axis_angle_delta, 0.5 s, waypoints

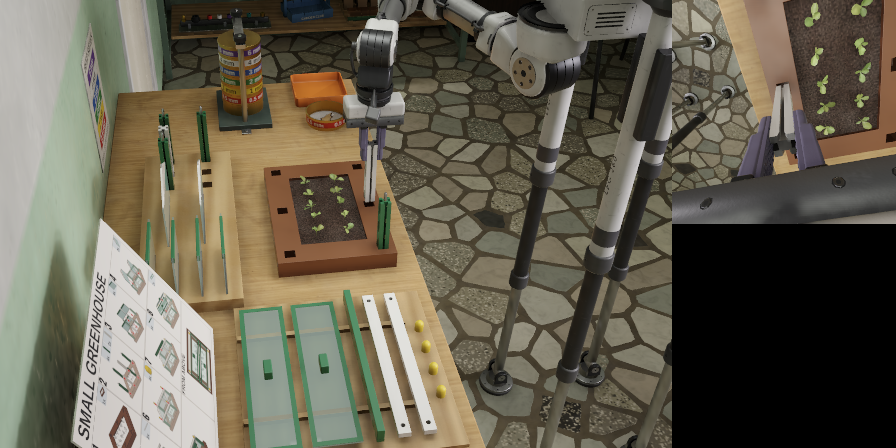R 576 10 161, 0 0 -100, 100 -1 0, 20. Base. Camera 877 1321 1013, -14 -78 -61, -99 17 1

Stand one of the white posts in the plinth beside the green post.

position: 0.0 0.0 -2.3; rotation: -0.39 0.11 -0.92 0.8; gripper: 0.0
base: 0.0 0.0 0.0
